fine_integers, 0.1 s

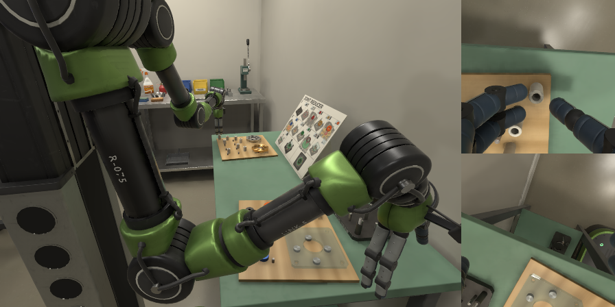R 515 -280 172, 17 -3 -98, -91 -38 -15, 126, tips 0 -75 146, 12 74 147, -12 74 147. L 320 802 59, 0 0 -100, 10 100 0, 20, tips 0 19 145, 12 -18 146, -12 -18 146. Base. Camera 191 -540 515, 13 90 -41, 99 -16 -3
51453,-27974,17170,-25357,17093,-2413,12610,0,-7489,14557,1151,7370,14671,-1151,7369,14672,32005,80161,5926,-1529,-31367,-16,2047,0,1919,14528,1152,-1838,14625,-1151,-1838,14625,0,0,0

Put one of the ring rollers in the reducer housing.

51453,-27974,17163,-25362,17059,-2387,12610,0,-7483,14560,1152,7360,14675,-1151,7360,14675,32079,80154,4045,-1521,-31376,-46,2043,0,1941,14535,1151,-1865,14609,-1151,-1866,14609,1,-18,-3
